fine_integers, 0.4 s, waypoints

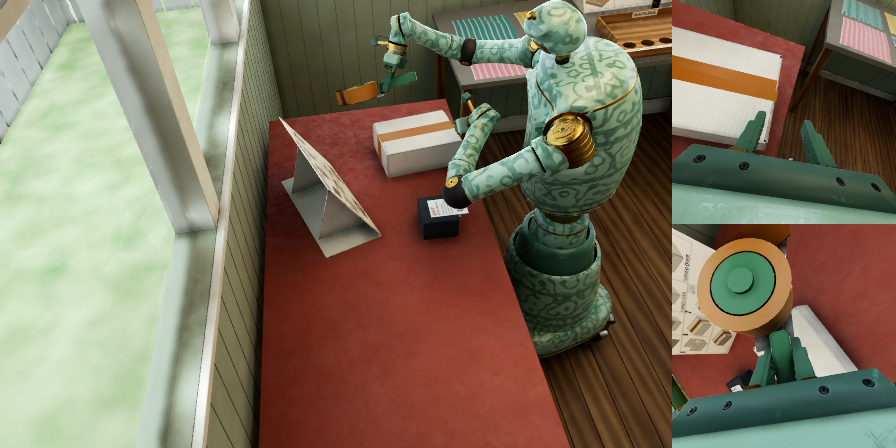R 597 -246 244, 27 34 -90, -15 -91 -38, 22. L 327 -155 145, 23 -73 -65, -95 -31 1, 50. Base. Camera 398 1533 1353, 18 -70 -70, -98 -14 -11
59736,-24613,24381,-27326,2880,-3344,2190,32680,-15524,14502,20031,-14483,9155,4982,0,0,0

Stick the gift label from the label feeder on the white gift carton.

65218,-25300,21133,-28700,316,-6313,1184,32629,-15521,14520,20021,-14485,9162,4982,2,8,-4
